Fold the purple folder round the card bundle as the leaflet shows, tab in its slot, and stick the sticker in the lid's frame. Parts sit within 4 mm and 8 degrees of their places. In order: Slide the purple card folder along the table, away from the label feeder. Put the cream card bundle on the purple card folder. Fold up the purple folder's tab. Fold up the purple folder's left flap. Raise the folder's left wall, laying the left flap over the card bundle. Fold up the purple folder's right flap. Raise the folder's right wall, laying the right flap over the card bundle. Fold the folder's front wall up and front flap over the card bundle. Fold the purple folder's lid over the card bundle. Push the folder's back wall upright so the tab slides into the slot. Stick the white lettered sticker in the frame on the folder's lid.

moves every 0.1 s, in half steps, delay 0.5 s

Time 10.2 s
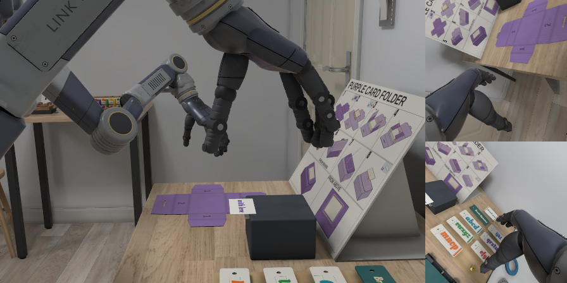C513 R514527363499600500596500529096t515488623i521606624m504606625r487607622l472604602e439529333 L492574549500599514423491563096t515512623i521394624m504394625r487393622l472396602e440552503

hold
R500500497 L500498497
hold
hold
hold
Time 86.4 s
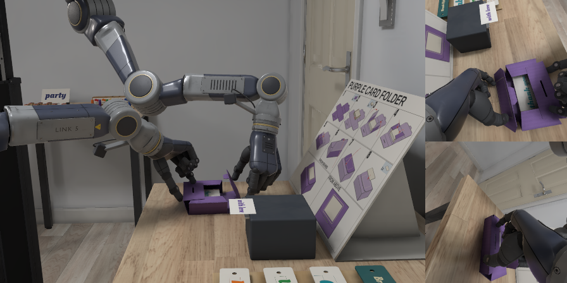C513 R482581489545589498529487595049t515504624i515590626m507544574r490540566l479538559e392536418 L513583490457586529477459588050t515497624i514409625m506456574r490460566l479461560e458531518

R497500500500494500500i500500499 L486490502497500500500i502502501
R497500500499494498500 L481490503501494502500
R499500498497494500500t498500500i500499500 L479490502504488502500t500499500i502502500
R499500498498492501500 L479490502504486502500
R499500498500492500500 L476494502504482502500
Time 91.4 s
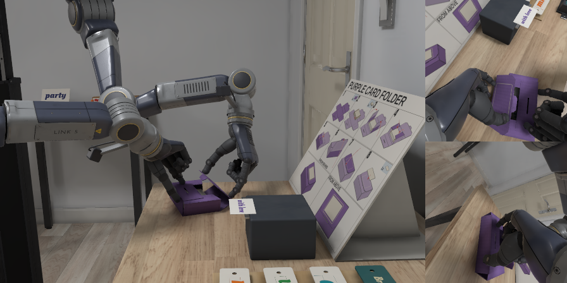C513 R478581487545589507507489599048t515504625i515590625m507544574r490540566l479538559e393532414 L501579493439579491433456560049t515497624i515409625m506456574r490460566l479461560e441541518

Li501502501
Rt498499499 L496496501
L492494499
Ri500499500 L490494498
L490494498i501503500
L489494499
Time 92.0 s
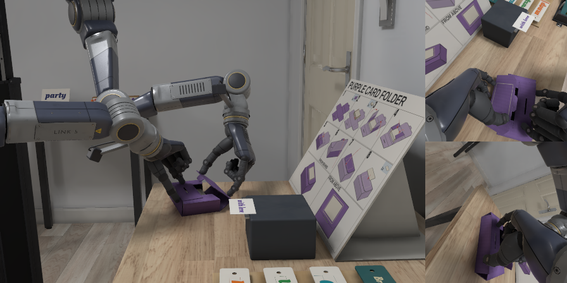C513 R478581487545589507507489599049t516504625i515591625m507544574r490540566l479538559e393532414 L500579492440579486432459561049t515497624i515409625m506456574r490460566l479461560e439542518

L487496498
Rt498501500i501499500 L487496498
L489496499i500503500
L492498499
Li500504500
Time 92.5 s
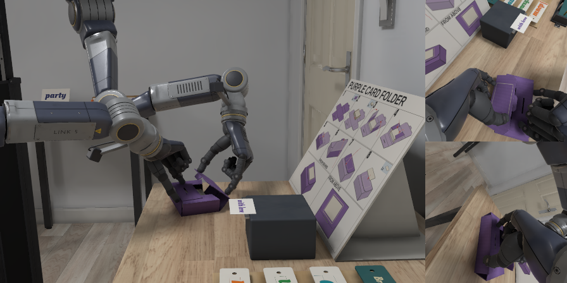C513 R478581487544589507507489599050t516503624i515590625m507544574r490540566l479538559e393532414 L499577492440579486432459560049t515497624i515409625m506456574r490460566l479461560e438542518

L496502501
Rt497501501 L496502501
hold
R497500497500498500500 L496500501
R495500494503494500500 L496500501
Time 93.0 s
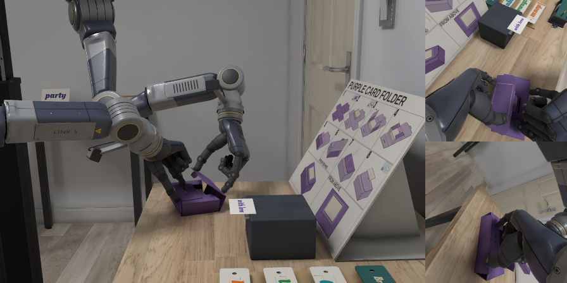C513 R478581487545589507507489599050t516503624i515590625m507544574r490540566l479538559e393532414 L497576491441579486431460560049t515497624i515409625m506456574r490460566l479461560e436543518

R492500494504492499500 L494500500
R490500495504492499500t498501499 L494498500i500503501
R487500498503492500500e496496495 L493498501
R487500498500494500500
R490502498497492500500 L497498500
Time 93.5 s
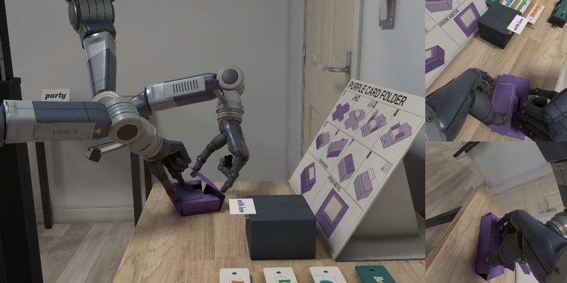C513 R478581487544589508507488599049t515503625i515590625m507544574r490540566l479538559e393532414 L497576491441579486432460561049t515497624i515410625m506456574r490460566l479461560e436543518

R492502499497490500500 L497496500i501501500
R493502501497492500500 Li501500500
Rt500501500 L497498500
Li501499500
hold
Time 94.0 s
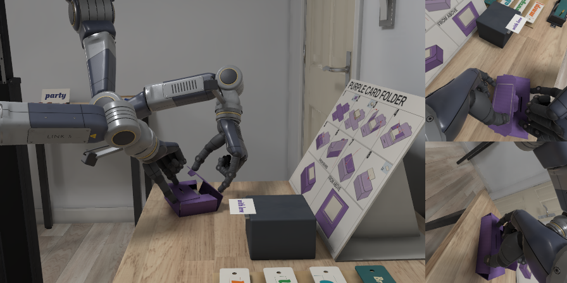C513 R475581485544589513500486599048t514504624i515590625m507544574r490540566l479538559e390532413 L496576491440579486432459561048t515497624i515412626m506456574r490460566l479461560e435543519

Li500499500
Rt501500501i501500501 L497500503498498494500
L494502502495496488500i500499500
R498500501498500501500i501500500 L491506502495492481500
L488510502495488473500
L488512502503490479500
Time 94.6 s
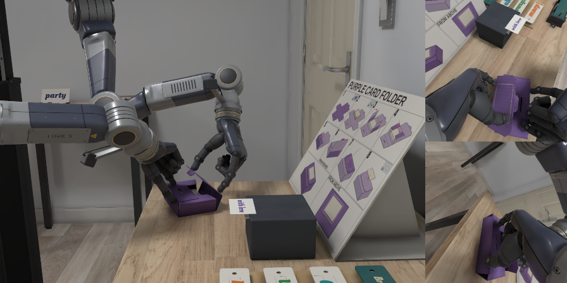C513 R474581485544589514496487599048t514504624i515590625m507544574r490540566l479538559e391532413 L496576491440579486432459561048t515497624i515411626m506456574r490460566l479461560e435543518

L490512501514494491500
L493514498517498501500
L493514495515506508500i500502500
Rt499500499 L493510495509508508500i500504500
L493504498505506503500i501505500
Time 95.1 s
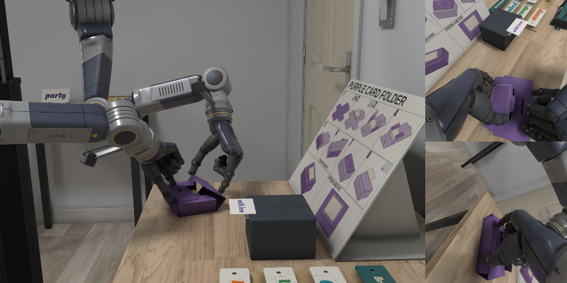C513 R474581485543589513496487599049t515504625i515590625m507544574r490540566l479538559e391532413 L495578491453586480423471558049t515497624i515410626m506456574r490460566l479461560e427548524

Rt498500499 L493502501i502506501
hold
Rt497500500 Li502507501
L496502501500506503500i502507501
Rt496500500 L498504501498514501500i502508501
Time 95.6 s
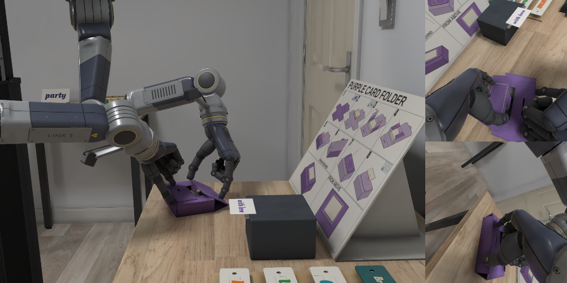C513 R474581485543589513496487599049t516503625i515591625m507544574r490540566l479538559e391532413 L494580490454588490423466554050t515497624i514406625m506456574r490460566l479461560e425548524

L503504500496522498500e515492490
Rt495500500i500499500 L506504500495530497500
L506502500493528495500
R501500502 L507500502491518492500
Rt495500500i501498500 L507500505489504493500
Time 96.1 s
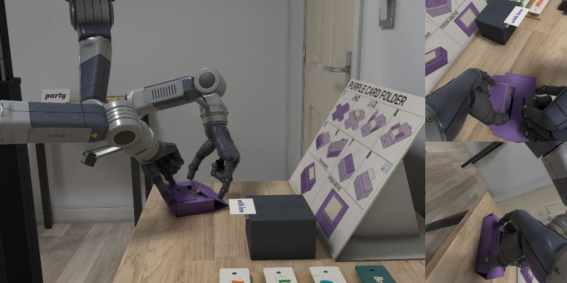C513 R474581485543589513496487599049t517503624i515591625m507544574r490540566l479538559e391532413 L494580491454589492424466556050t515497624i515408625m506456574r490460566l479461560e426548524

L506500508489488496500i501499500
Rt497501500 L506502508494476502500i500498500
L509504508501472510500i500497500
L508508506505476519500i499496500
Rt500502500i501500501 L507510505509480524500
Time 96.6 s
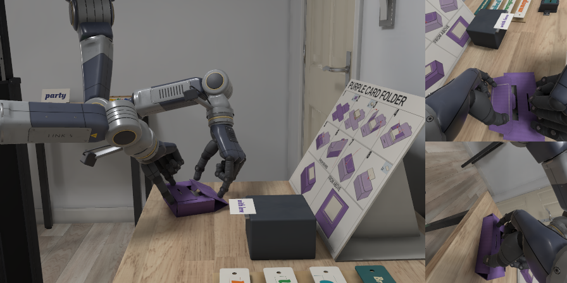C513 R474581485543589513496487599049t515503624i515590625m507544574r490540566l479538559e391532413 L496581491459591494434475571046t515497624i516415626m506456574r490460566l479461560e429547523

L505508503511484522500i499498499
L504506502509488516500i499499499
Rt501501500 L501504502505494509500
hold
Rt501500500
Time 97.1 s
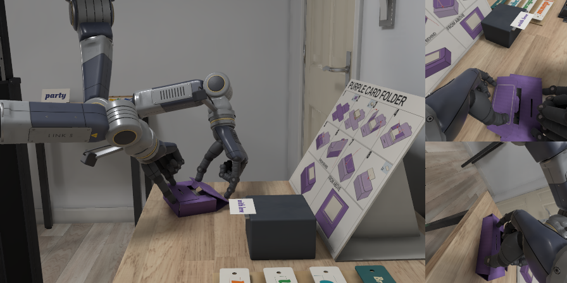C513 R474581485543589513496487599049t513503624i515590625m507544574r490540566l479538559e391532413 L498582492453587484424469557048t515497624i516411626m506456574r490460566l479461560e429547523

Rt501500500
Rt501499500
L497498500500504500500
Ri500501499 L497498497500512500500
L496496495499516498500
L492494494497514497500
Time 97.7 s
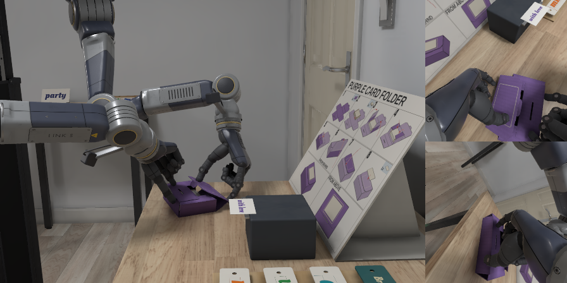C513 R474581485543589513496487599048t514504624i515590626m507544574r490540566l479538559e391532413 L499583492445582485424458549049t515497624i515410625m506456574r490460566l479461560e433545520

L489494493497508497500
L486492496496502495500
L485492497495496494500t500501500
L483494499495494494500e474508503
L483494499496492495500
Ri501500501 L485496497496492495500t500499500
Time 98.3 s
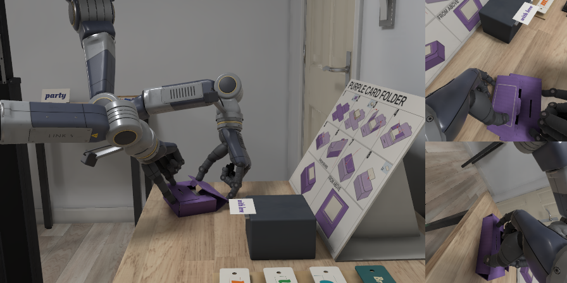C513 R474581485543589513496487599049t515503624i515590625m507544574r490540566l479538559e391532413 L498582491445583490428459556049t515497624i515410625m506456574r490460566l479461560e434544520

L489496499i501501501
L494498502499498498500
Li501502501
hold
Li500503500
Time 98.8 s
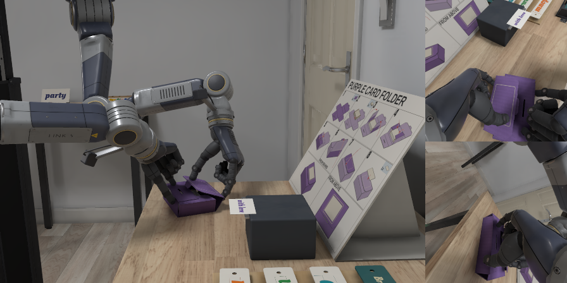C513 R474581485543589513496487599049t515503624i515590625m507544574r490540566l479538559e391532413 L495581490449585486425464556050t515497624i515409625m506456574r490460566l479461560e428546521

L497500500497500497500
L494500500495498494500
L494500502495496494500
L497502503496498495500i501502500
Ri500500499 L501502502t500501500
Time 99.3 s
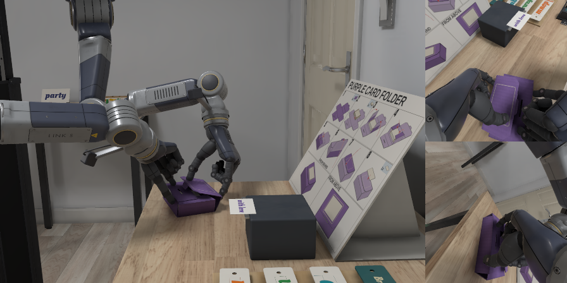C513 R474581485543589513496487599049t515503624i515590626m507544574r490540566l479538559e391532413 L494581490451586483423466554049t515496624i515409626m506456574r490460566l479461560e426547522

Rt499500500 L501502502499502498500
hold
L496500501499500498500
L493498501497498497500i500500501
L493498501497496497500t499500500
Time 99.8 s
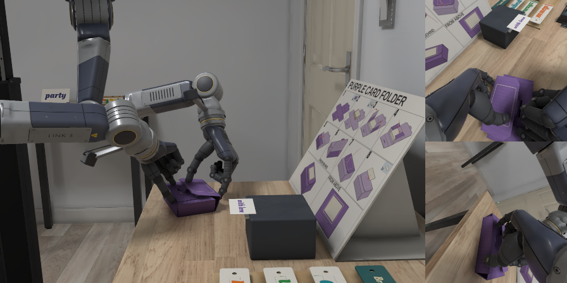C513 R474581485543589513496487599049t515503624i515590625m507544574r490540566l479538559e391532413 L493581489455587480421471554048t515497624i515411625m506456574r490460566l479461560e423549525

Ri500499501 L493498501497496497500
Rt499501500 L492500499
L492500499497498497500i500501499
L493500501t500499500
L494500500
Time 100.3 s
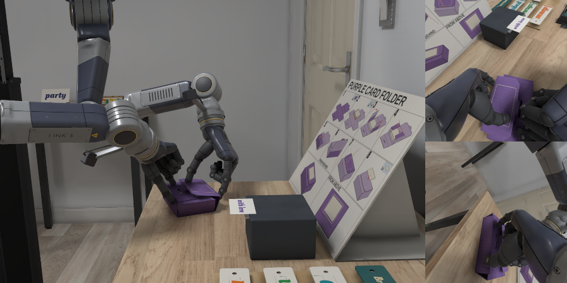C513 R474581485543589513496487599049t515503624i515591625m507544574r490540566l479538559e391532413 L493581489456587479420473554049t515497624i515410626m506456574r490460566l479461560e422549526

L497498500499500498500
Ri501499500 Li501501500
hold
hold
R498502501503500500500
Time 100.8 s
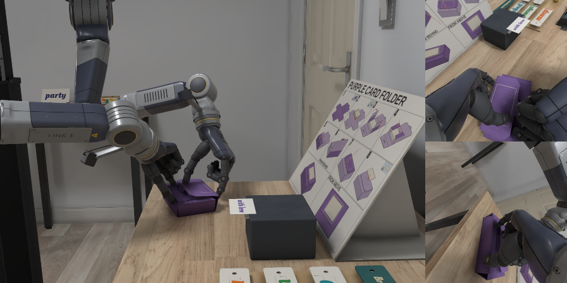C513 R474581485543589513496487599049t515503624i515591626m507544574r490540566l479538559e391532413 L492581489458588477419475553049t514497624i515410625m506456574r490460566l479461560e420551528

R499502498510500499500
R496502495517498501500t498501500
R495504494523494502500
R495506494525490502500 Lt500501500i500502501
R494508492524486501500i499500500
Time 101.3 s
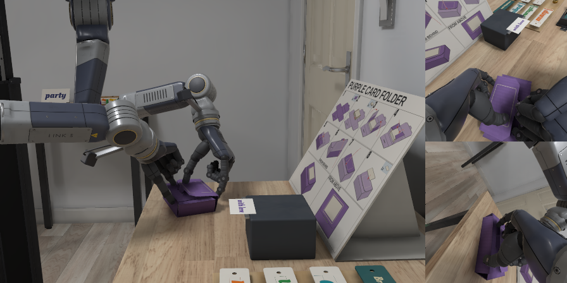C513 R474581485543589513496487599049t515503624i515591625m507544574r490540566l479538559e391532413 L492581489458588476418476553049t515496624i515409625m506456574r490460566l479461560e419551529

R495506494520486502500 L496500501
R496504495514488501500 L496498501500498500500
R497502500508492501500t499501500 L493498501i501501500
L492498499500498500500t500499500
L492498499
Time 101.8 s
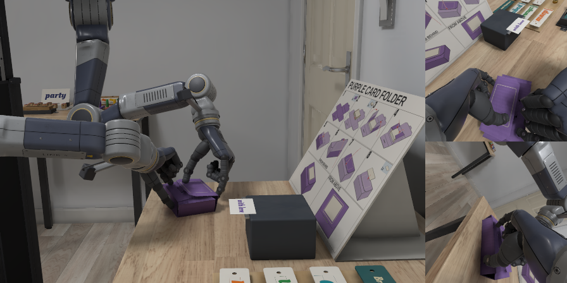C513 R473583484540585534490467594048t514503624i515590625m507544574r490540566l479538559e387538418 L492581489458588476418476553049t515497624i515410626m506456574r490460566l479461560e419551529

Rt499501500 L493498501500498500500
L494500500
hold
hold
Li501503500
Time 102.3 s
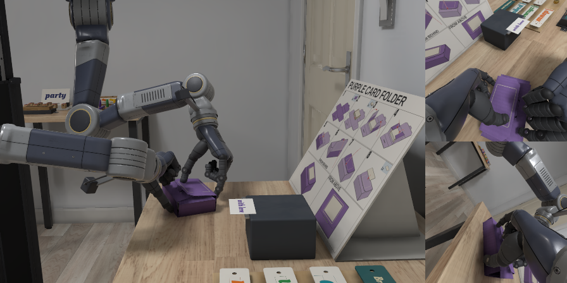C513 R472583483537582543485460590049t515503624i515590625m507544574r490540566l479538559e388538419 L490580489459588476418476551049t515497624i515409625m506456574r490460566l479461560e418551530

R498498504494500500500t499501500
R498494504487500498500
R497490505481500495500t499501500e506480479
R496488508478500495500
R498488507481500495500
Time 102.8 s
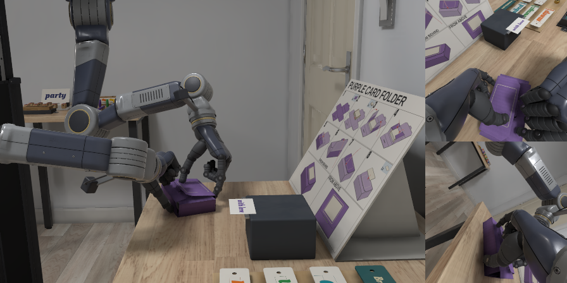C513 R472583484537583542485460590049t515503624i515590625m507544574r490540566l479538559e388538419 L490580489459588476417475550049t515497624i515409625m506456574r490460566l479461560e418552530

R498490504486500496500 Li500502501
R500494503490498498500 L496502501497500497500
R503496503494498500500 L496502501495498491500
R501498504497498500500t498501501 L495502504494498490500t500499500i500502500
L494502502495500491500
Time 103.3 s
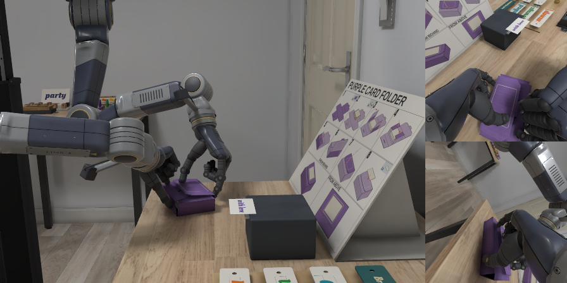C513 R472581484540587529485476596049t517503624i515590625m507544574r490540566l479538559e390534415 L490580489459588476417475550049t515497624i515410625m506456574r490460566l479461560e418551530

L496502501496500495500
hold
Rt498501499
Li501501500
R498496501i500497496 L500500500
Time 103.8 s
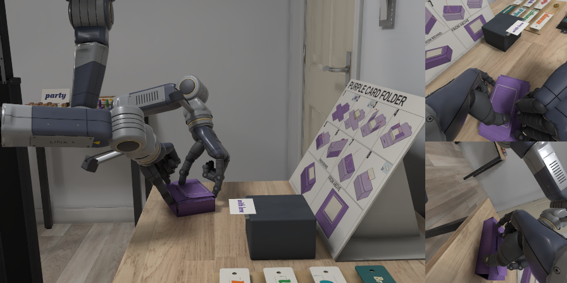C513 R472581485540588525483481597049t517503625i515590625m507544574r490540566l479538559e391532414 L490581489465589472415482550048t515497624i515410626m506456574r490460566l479461560e415553536

R494484500t499504497i501489483 L504494502
R489472496t499510489i501489483 L510482505
R491472492497506503500t500511483i501491488 L508466509t499500500i500499500
R494480487494512508500t500509486i501491497 L503460510500500497500
R499488483490520513500t501509493i501495500e506474479 L495468510500508494500
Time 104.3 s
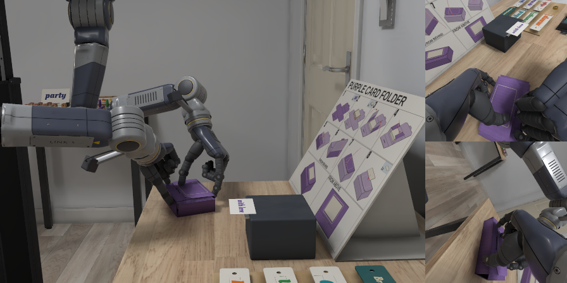C513 R472581485540588525483481597049t517503624i515590625m507544574r490540566l479538559e391532414 L490581489465589472415483550048t516497624i515410626m506456574r490460566l479461560e415554537

R502494477489526517500t501509498i501495500e512468477 L489482509499516493500
R504496473487528519500t500502499i501496499m500500499l500501500 L486490509498522488500
R504496473487528519500i500498500m499500500 L485496510498526486500
R505496475487528519500t500501500 L482496510497526484500
R505496475487528519500 L482498510497526484500e494506521
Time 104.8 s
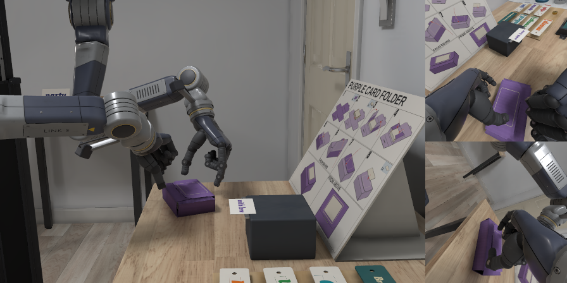C513 R471575481537591517493484598024t516518607i517571608m507544574r490540566l479538559e390528410 L491574490466590472416485552048t515496624i516410626m506456574r490460566l479461560e417552533

R506498476487528519500t500502499i500497499 L482498510498528486500e494504518
R509500477487528519500t500506498i501493497m501500497r500500498l501500498 L482498510498528486500e497504521
R513502478492530515500t500502500i500501500m501500500r500500501l501500500 L483498511498528486500
R520502480498534510500m500500501r500500501 L482498510498526486500
R527502485501534504500l500500501 L481498511498526486500
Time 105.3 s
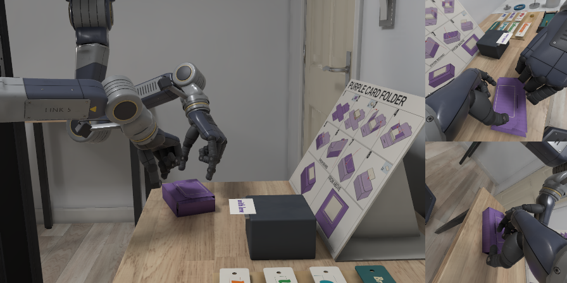C513 R472574473522598498521497598018t517523607i517568608m506544574r490540566l478539559e395520405 L487572493473594478429496571048t515496624i516410626m506456574r490460566l479461560e416554539

R529504488501534502500e511498504 L482500513497526484500
R529508488501536502500 L483504517490518485500
R531508487501536502500 L481506521480510486500
R532506489501536502500 L482506525474504485500
R529508491501536502500 L482508525471500488500
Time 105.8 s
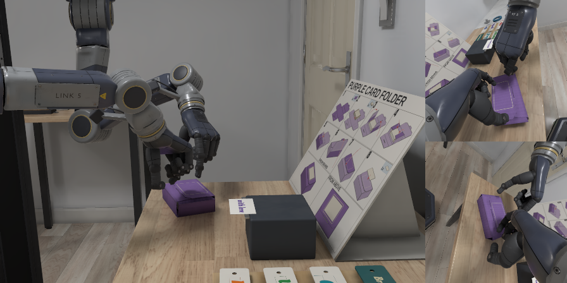C513 R476575467508599489548506587015t517526606i517568607m506544574r490540566l479539559e399517405 L483572495481597483450505586048t515496624i516410626m506456574r490460566l479461560e415556547

R524518491501528502500 L486514520475500492500
R516530491501518502500 L489522512485498494500
R509540492500510500500e505512512 L494530502493498498500
R502542499 L499532498
R495526507 L502518490
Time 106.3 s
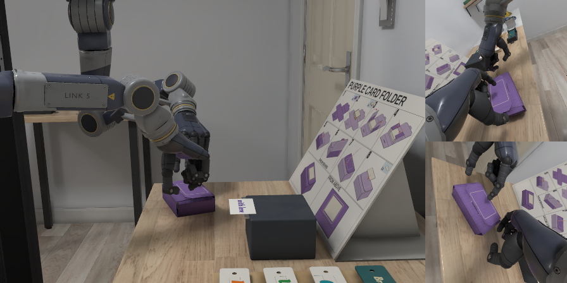C513 R484577464502599488572506569016t517526606i517569608m506544574r490540566l479539559e401518407 L479573500492595471460524589048t515496624i516410626m506456574r490460566l479461560e413555572

R493508514 L504506486
R493498516 L504500483
R493498514 L503498485
L501498492
R497498503
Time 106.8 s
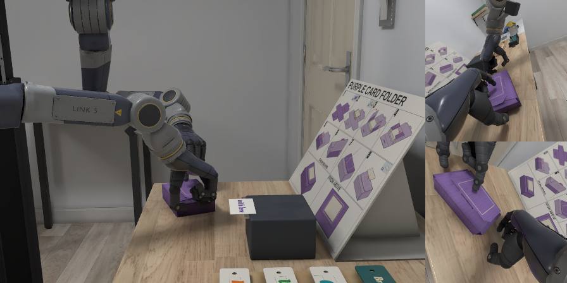C513 R487587463500599489580507560016t517526606i517569608m506544574r490540566l479539559e403522410 L478580500495592461460534585048t515496624i516410626m506456574r490460566l479461560e410550587

hold
hold
hold
hold
R497500500
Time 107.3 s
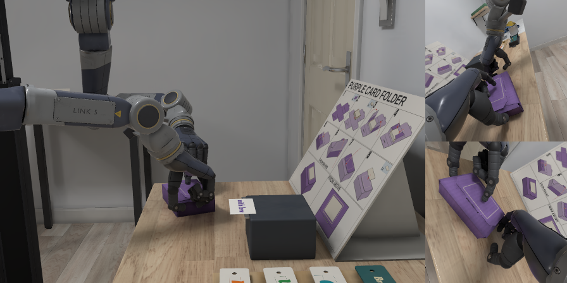C513 R486587465500599489580507560016t517526606i517569608m506544574r490540566l479539559e403522411 L479580498495592462460533586048t515496624i516410626m506456574r490460566l479461560e411551584

R496500501
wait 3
R497498503 L499500498
R497498505 L500500497e506500500
L500498497
R497498505 L500498497
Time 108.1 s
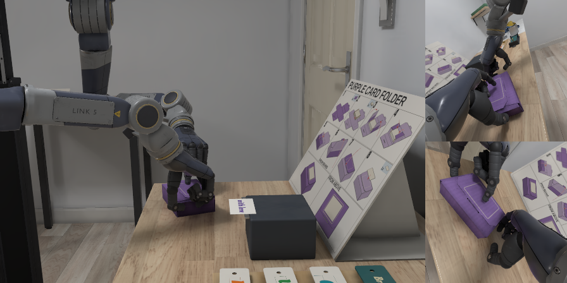C513 R486587465500599489580507560016t517526606i517569608m506544574r490540566l479539559e402523411 L479580498495592461460534585048t515496624i516410626m506456574r490460566l479461560e411551584

hold
hold
hold
R497490490502502499500 L494496508
R492478481503506495500 L492494515
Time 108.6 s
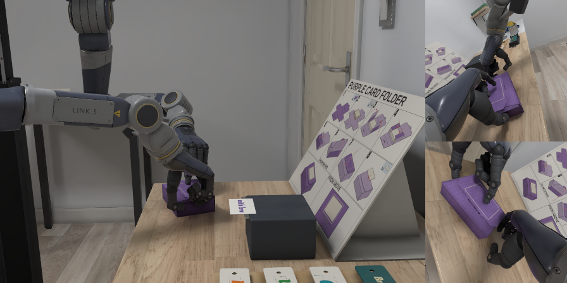C513 R486587466500599489580507560016t517526606i517569608m506544574r490540566l479539559e403523411 L480580497495592462460533586048t515496624i516410626m506456574r490460566l479461560e412551584

R478460480508510488500 L493490516
R462450485511516483500 L494488515503500500500
R460448484513520478500e416522484 L498482513508500504500
R472452479513520478500 L500474513512502505500
R497464469512522480500 L502466512514502507500
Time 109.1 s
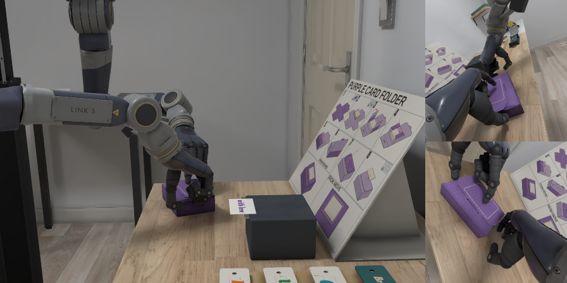C513 R485584464501599490581505558016t517526606i517569608m506544574r490540566l479539559e400523410 L479580498495592461460534585048t515496624i516410626m506456574r490460566l479461560e411551585

R521478459510524481500 L503464516516500507500
R535486452509526479500 L504466520518498509500
R538488449509526479500 L504472523518498509500
R538490449509524479500 L500484531513494512500e502512428
R538490449509524479500 L499496540509488514500e499504464
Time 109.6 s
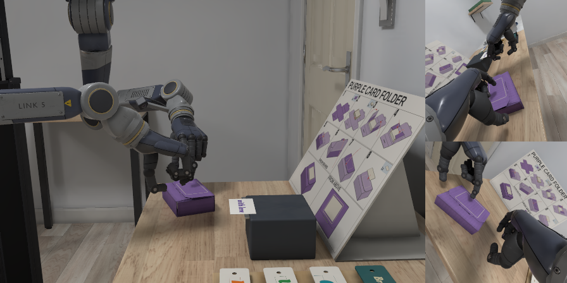C513 R478573460518598499588485544016t517526606i517569608m506544574r490540566l479539559e383527406 L479575502492594468460527588048t515496624i516410626m506456574r490460566l479461560e412552584

R540488451509526479500 L503502544506486513500e502500496
R539488454509526479500 L505506546506486513500e507498520
R537496461507522484500 L502506540505488512500e508496525
R534504466505518488500 L503504534505490509500e505498519
R530514480504510492500 L501502526504494507500e505498512
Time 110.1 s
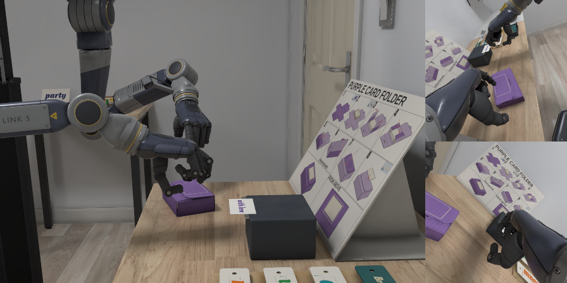C513 R490569445538593502591463518016t517526606i517569608m506544574r490540566l479539559e374537414 L480568510483597480454510588048t515496624i516410626m506456574r490460566l479461560e414556565

R526520494 L499502514502496506500
R514514501 L499502508
R503504500 L498500504
hold
hold
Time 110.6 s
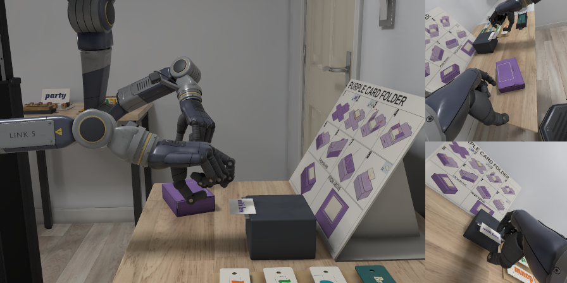C513 R500568435549587500587451499016t517526606i517569608m506544574r490540566l479539559e375543421 L481569519476595482444501583048t515496624i516410626m506456574r490460566l479461560e415556569

R508510504
R521522506
R527520504499498498500
R527510501
R524504501
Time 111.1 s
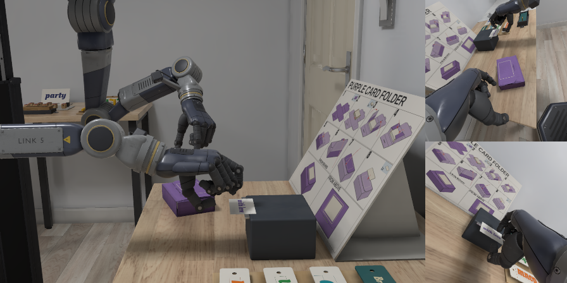C513 R503571435550587500587450499016t517526606i517569608m506544574r490540566l479539559e378543422 L481569521474595483443500582048t515496624i516410626m506456574r490460566l479461560e416555570

R521500500
R514498501
R504498502
hold
hold
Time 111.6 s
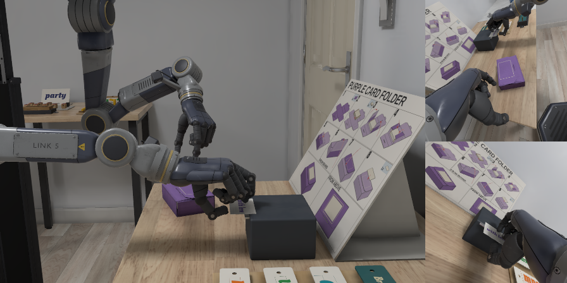C513 R509575435550587500587450500016t517526606i517569608m506544574r490540566l479539559e383542423 L481569521474595483443500582048t515496624i516410626m506456574r490460566l479461560e416555570

R496496501t501504500i500496500
R493494501t501505500i501495500
R490494501i501495500
R490496501i500495500
R493496501t500501500i500495500
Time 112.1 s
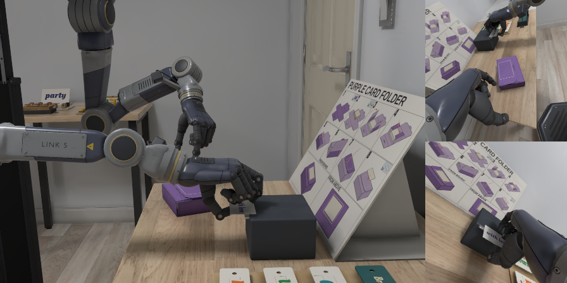C513 R512575435550586500586450500016t517526606i517569608m506544574r490540566l479539559e386542423 L481569521474595483443500582048t515496624i516410626m506456574r490460566l479461560e416555570

R493494501t500501500i500495500
R493494501t500503500i501495500
R493494501t500504500i501495500
Rt500504500i501495500
R496498501t500503500i500495500
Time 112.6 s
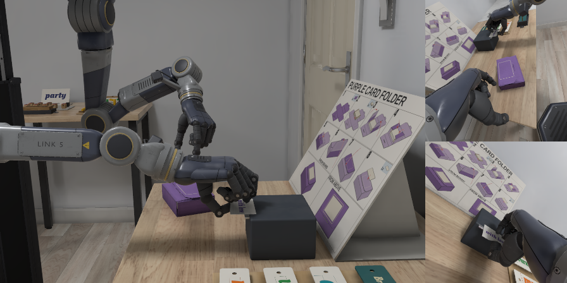C513 R510574435550586500586450500007t518531606i518562608m506544574r490540566l479539559e385542423 L481569521474595483443500582048t515496624i516410626m506456574r490460566l479461560e416555570

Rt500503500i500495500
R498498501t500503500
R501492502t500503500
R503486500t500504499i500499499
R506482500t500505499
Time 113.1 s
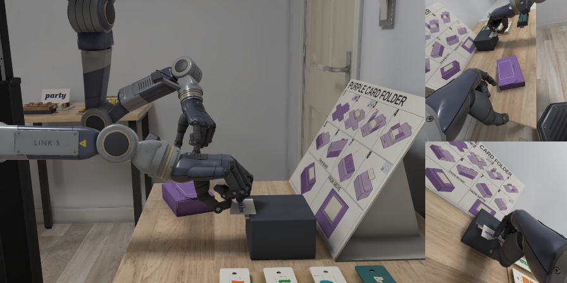C513 R509573435550586500586450500000t518535607i519555608m506544574r490540566l479539559e384542423 L481569521474595483443500582048t515496624i516410626m506456574r490460566l479461560e416555570

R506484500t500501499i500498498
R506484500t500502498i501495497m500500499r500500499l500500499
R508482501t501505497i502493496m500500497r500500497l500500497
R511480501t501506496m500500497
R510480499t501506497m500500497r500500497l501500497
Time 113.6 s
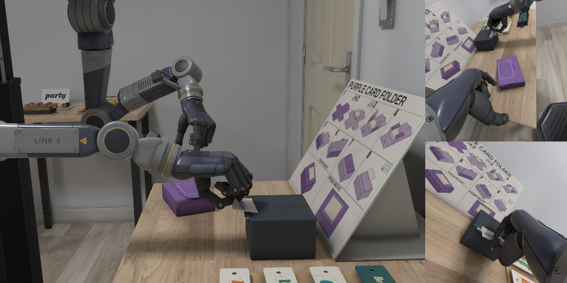C513 R510571435550586500586450500000t517539607i519552609m506543574r490540566l479539559e384542422 L481569521474595483443500582048t515496624i516410626m506456574r490460566l479461560e416555570

R507474499i499494497m500500497r500500497
R504470502m500500497l501501498
R501480502m500500497r500500497l500500498
Rt502506497i501494496m500500497l500500498
R498498501t503506497m500500497r499500497l500500498
